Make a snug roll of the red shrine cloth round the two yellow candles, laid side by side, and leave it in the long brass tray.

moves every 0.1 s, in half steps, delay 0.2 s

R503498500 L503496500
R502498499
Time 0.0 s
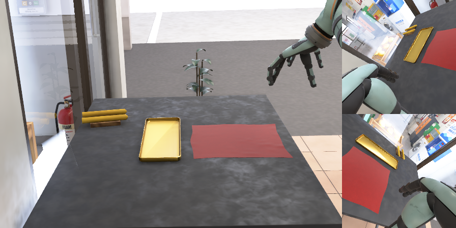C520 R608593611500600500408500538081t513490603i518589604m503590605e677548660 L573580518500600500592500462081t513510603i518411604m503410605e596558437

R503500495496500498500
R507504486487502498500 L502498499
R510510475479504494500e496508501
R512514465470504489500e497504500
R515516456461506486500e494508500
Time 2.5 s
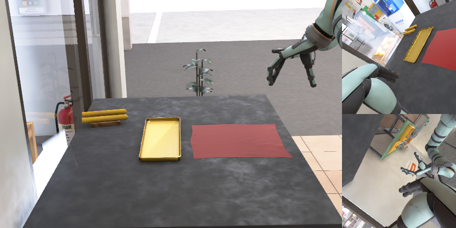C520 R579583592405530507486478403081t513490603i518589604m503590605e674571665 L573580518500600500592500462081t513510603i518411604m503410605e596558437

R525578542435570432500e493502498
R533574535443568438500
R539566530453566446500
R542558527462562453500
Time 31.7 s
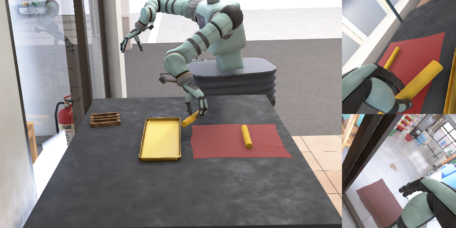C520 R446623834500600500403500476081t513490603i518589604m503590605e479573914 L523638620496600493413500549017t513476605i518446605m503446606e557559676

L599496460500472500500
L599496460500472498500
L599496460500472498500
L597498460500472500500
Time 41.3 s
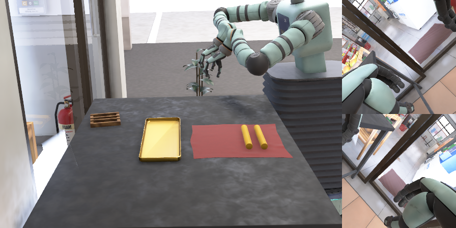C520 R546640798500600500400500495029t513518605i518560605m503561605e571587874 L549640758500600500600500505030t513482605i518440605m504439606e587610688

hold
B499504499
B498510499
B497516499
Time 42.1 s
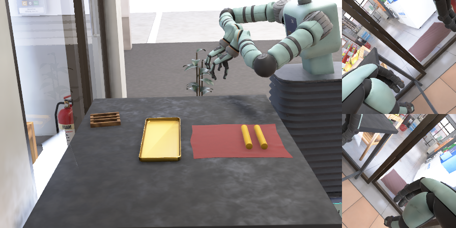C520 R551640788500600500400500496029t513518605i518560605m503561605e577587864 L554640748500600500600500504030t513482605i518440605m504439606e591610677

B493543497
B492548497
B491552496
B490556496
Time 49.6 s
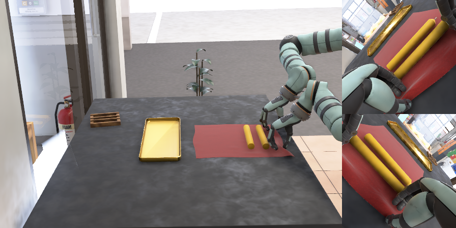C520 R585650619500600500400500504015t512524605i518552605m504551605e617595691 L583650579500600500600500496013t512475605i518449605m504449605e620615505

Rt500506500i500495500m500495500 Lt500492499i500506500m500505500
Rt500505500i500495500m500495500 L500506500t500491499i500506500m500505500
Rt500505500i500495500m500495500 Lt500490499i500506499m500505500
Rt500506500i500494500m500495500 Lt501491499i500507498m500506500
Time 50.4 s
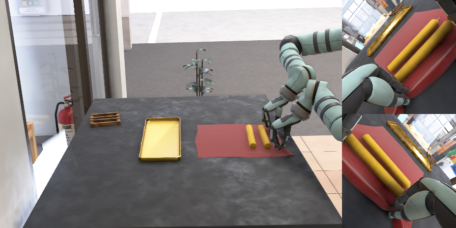C520 R585650618500600500400500504000t512532606i518543606m503541606e617595691 L583650579500600500600500496000t512470606i519457606m504458606e620615505

Rt502520493i498489496m501495497 Lt503476491i498513494m500508496
Rt502523491i498487494m501493496
Ri498487494 Lt502477492i496511495
hold
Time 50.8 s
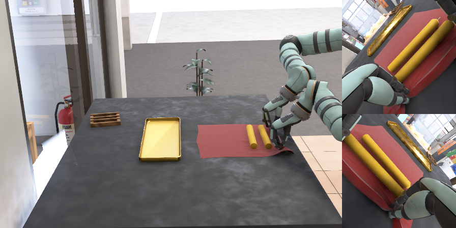C520 R585650618500600500400500504000t512533606i517542605m504541606e617595691 L583650579500600500600500496000t512467606i519459605m502459605e620616505

hold
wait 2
Lt503477492i499514494m502507497
hold
Li499514494
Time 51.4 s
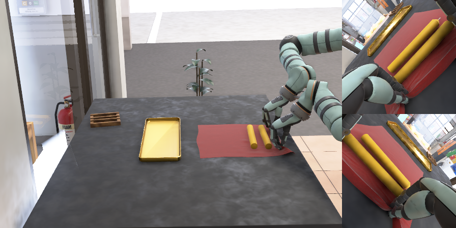C520 R585650619500600500400500504000t512533606i518542605m504541606e617595691 L583650579500600500600500496000t511467606i517458605m502459605e620616505

hold
hold
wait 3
R494490501 L496488499
R488472503 L490472500
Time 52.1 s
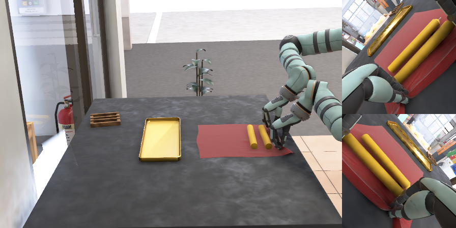C520 R585650619500600500400500504000t512533606i518542605m504541606e617595691 L583650579500600500600500496000t511467606i517459605m503459606e620616505

R482458502 L482458502
R476454501 L478456501
R466462503 L467464501
R456474503 L455474501
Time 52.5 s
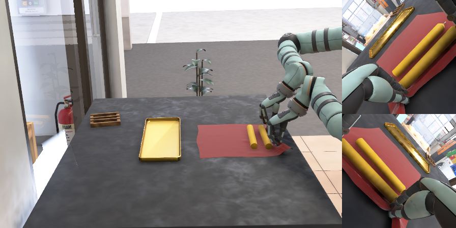C520 R581645619500600500400500504000t512533606i519542605m504541606e616590692 L579644579500600500600500496000t511467606i517459605m503459606e617611505

R449490503 L449488503
R449500503 L449498503
R458506503 L455504501
R464508502 L463508500
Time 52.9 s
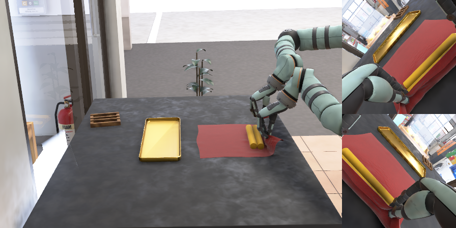C520 R571640619500600500400500504000t512533606i519542605m504541606e615589690 L569640580500600500600500496000t511467606i517459605m503459606e615609508

R467508501 L467508501
R470508502 L469508500
R482504502 L482504500
hold
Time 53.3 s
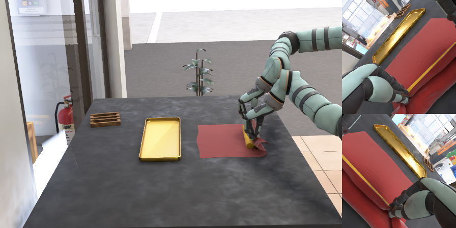C520 R562643620500600500400500504000t512533606i519542605m504541606e614590688 L561642580500600500600500496000t511467606i517459605m503459606e613609511

hold
hold
hold
hold
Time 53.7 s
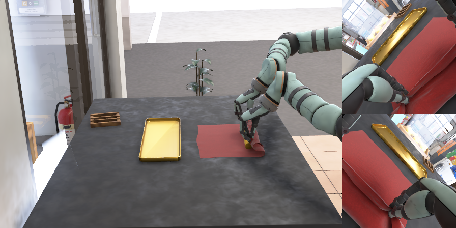C520 R561643620500600500400500504000t512533606i519542605m504541606e614591687 L559643580500600500600500496000t511467606i517459605m503459606e613609511

hold
Rt501513495i499494497m499499498 L502498500t502486495i500506497m500501498
Rt501497498i499508500m499511500 Lt502503498i501490501m500489500
Rt500486499i500516501m500517500 Lt501515499i500482501m500482500
Rt500483499i499518500m500516500 Lt502516498i500480500m500484499
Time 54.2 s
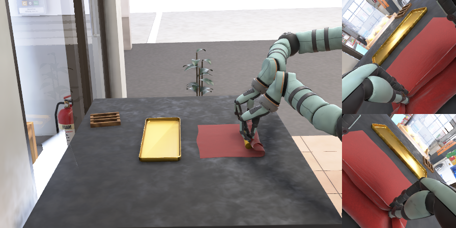C520 R561643620500600500400500504000t512533605i519543605m503544605e614591688 L559643580500600500600500496000t511467606i518459605m503457605e613609511

Rt500486500m500511500 Li499484499m500488500
Rt500494499 Lt500506500i500493499m500495500
Rt500498500i500502500
hold
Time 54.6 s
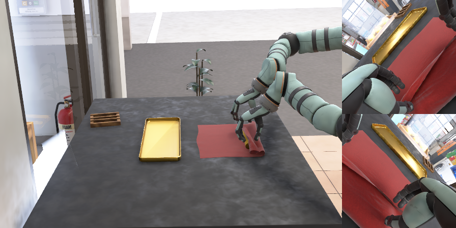C520 R561643620500600500400500504030t513518604i518561605m503560606e614591688 L559643580500600500600500496030t513482604i518439606m503440605e613609511

hold
hold
R498498500t500501500 L498498500
R490498500 L492498500
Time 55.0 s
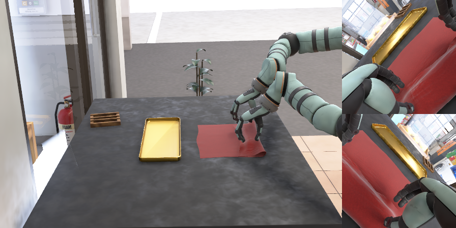C520 R561643620500600500400500504031t513517605i518561606m503561606e614591688 L559643580500600500600500496031t513482605i518439606m503440605e613609511

R482496500 L482496500
R474496502 L472496502
R464496502 L464496502
R455494501 L455494501
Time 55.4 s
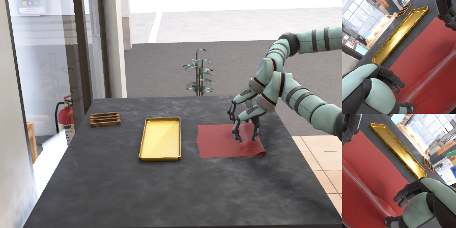C520 R556643620500600500400500504030t513518605i518561606m503561606e614591686 L555643580500600500600500496031t513482605i518439606m503440605e612608513

R444492504 L442490504
R431490504e486494462 L431490504
R426490506e484492454 L425490504
R424490506 L423488504
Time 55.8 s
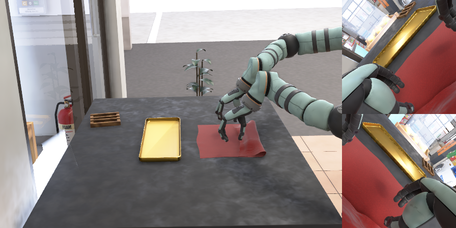C520 R543642621501600500400501504030t513518605i518561606m503561606e611590680 L542642581501600500600499496031t513482605i518439606m503440605e609606519

R423488504 L424488506
R429488505 L429490505
R458492505 L458492503
hold
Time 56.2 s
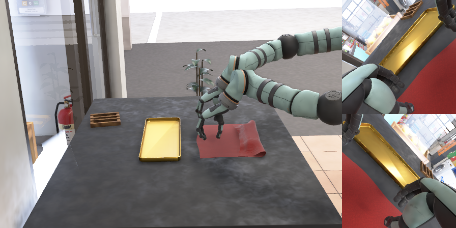C520 R526641622501600500400501504030t513518605i518561606m503561606e608589668 L524641582501600500600499496031t513482605i518439606m503440605e605600532

hold
hold
hold
hold
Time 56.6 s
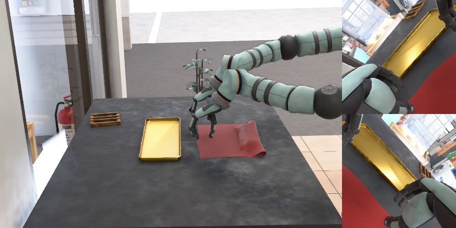C520 R525640622500600500400500504030t513518605i518561606m503561606e608589666 L523640582500600500600500496031t513482605i518439606m503440605e604599534

L503498497
hold
R504496499
hold
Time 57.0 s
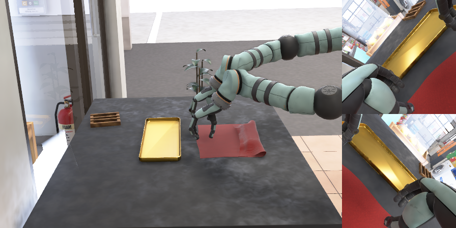C520 R524641622500600500400500504030t513518605i518561606m503561606e608589666 L523641582500600500600500496031t513482605i518439606m503440605e605599533

L504498499
hold
R504506499 L504506499
R504522499 L502522500
R504534501 L502534500502502500500
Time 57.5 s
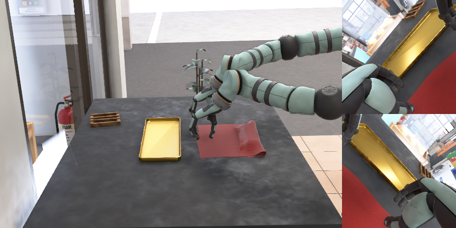C520 R524641622500600500400500504030t513518605i518561606m503561606e608590666 L523642582500600500600500496031t513482605i518439606m503440605e605599533

R502536502500502500500 L504536499
R502530500 L504530499
R504522499 L502522502
R504514501 L504514499
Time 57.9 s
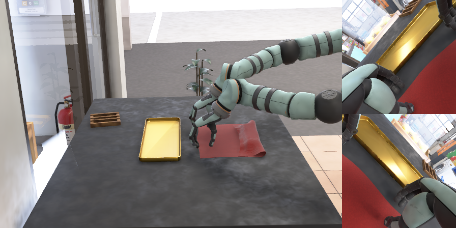C520 R524649622500600500400500505030t513518605i518561606m503561606e608594664 L523650582500600500600500495031t513482605i518439606m503440605e606603534

L504508499
Rt500499500 L502508500
Ri500499499 Lt500501500
R502506500
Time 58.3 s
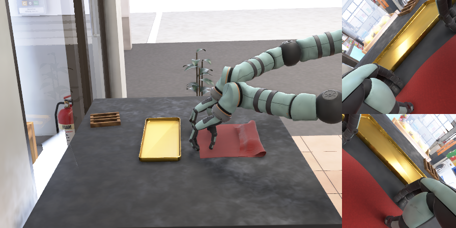C520 R525650622500600500400500505029t513519604i518562606m503561605e609595663 L523650582500600500600500495029t512481605i518439606m503440605e606603535

Ri500498500
Rt500503500i500496500m500495500 Lt500495500i500506500m500505500
hold
Ri500495500m500495500 Li500506500m500505500
Rt500503500i500496500m500495500 Lt501494500i500507500m500505500
Rt500503500i500496500m500495500 Li500507500m500505500
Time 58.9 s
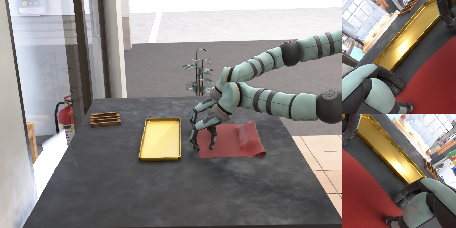C520 R525651622500600500400500505024t512520604i518557605m503557605e609595663 L523650582500600501600500495024t512480605i518442606m503444605e606603536

Rt500503500i500495500m500495500 Lt501495500i500508500m500505500
Rt501504500m500495500 Lt500494500i500509499m500506500
Ri500495500m500495500 Lt500494500i500510499m500506500
Rt501504500i500495500m500495500 Lt500494500i500511499m500506500
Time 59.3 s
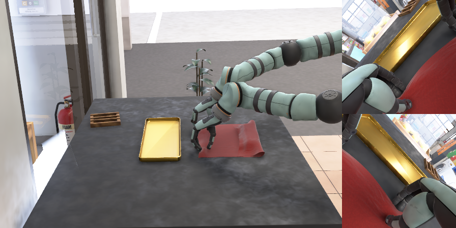C520 R525651622500600500400500505018t512522604i518553605m503551605e609595663 L522650582499600501600501495015t513475605i518446607m503449606e606603535

Rt500504500i500494500m500495500 Lt500494500i500510499m500506500
Rt500504500i500494500m500495500 Lt500494500i499509498m500506500
Rt500504500i500493499m500495500 Lt500497499i499503498m500506499
Rt500504500i500492499m500494500 Lt500493498i499507498m500502499
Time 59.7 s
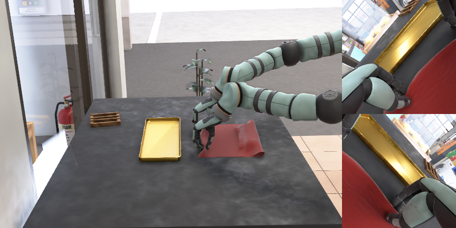C520 R525650622500600500400500505010t513525604i518550606m503546605e609595663 L523650582500600501600501495003t513471606i519454607m503456606e606603535

Rt500504500i500492498m500494499 Lt501486496i499512496m501503498
Rt500505500i500493498m500496500 Lt502480493i498515494m501505497
Rt500502500i499498500m501499500 Lt503479492i498515493
Rt501508497i499495498m501496498 Li496513494
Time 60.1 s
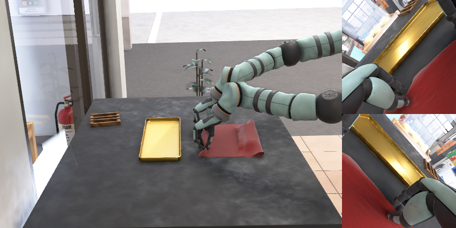C520 R525650622500600500400500505000t513528605i518542605m503540606e609595663 L523650582500600501600500495000t511469605i519457606m503459605e606603535

Rt501515495i498490496m501494497
Rt502519493i498488495m501492496 Li497513494
hold
Ri498491496
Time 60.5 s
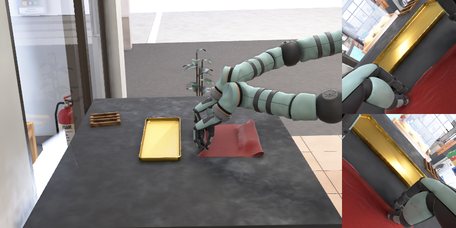C520 R525650622500600500400500505000t513528605i518539605m504540606e609595663 L523650582500600501600500495000t512469605i521459605m504458606e606603536

hold
Ri496493497
Ri496492496
hold
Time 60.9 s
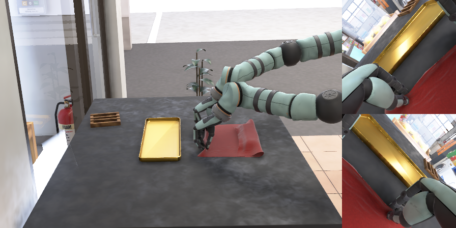C520 R525650622500600500400500505000t513528605i520539604m506539605e609595663 L523650582500600501600500495000t511468605i519458605m504458606e606603536

Ri498490496
hold
R500506502
hold
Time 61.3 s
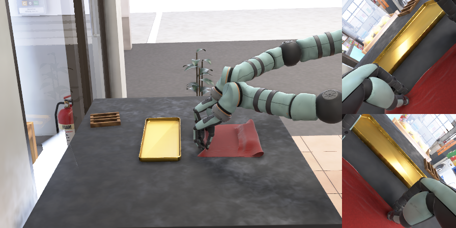C520 R525650622500600500400500505000t513528605i515540604m506538605e609595663 L523650582500600501600500495000t511468605i519458605m504458606e606603536

hold
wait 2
R506478501 L507480496
R515450501 L513452495
R522424499e497460535 L522426497e493474469
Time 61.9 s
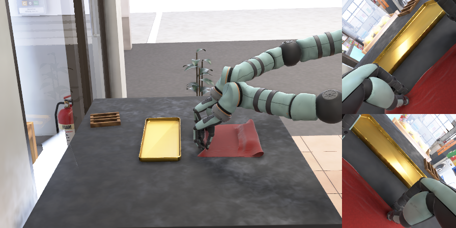C520 R525650622500600500400500505000t513528605i516539604m506538605e608594664 L523650582500600501600500495000t511468605i519458605m504458606e606603534

R535410499 L536412498
R547410500 L548410496
R555416500 L554416495
R563428499 L562428495
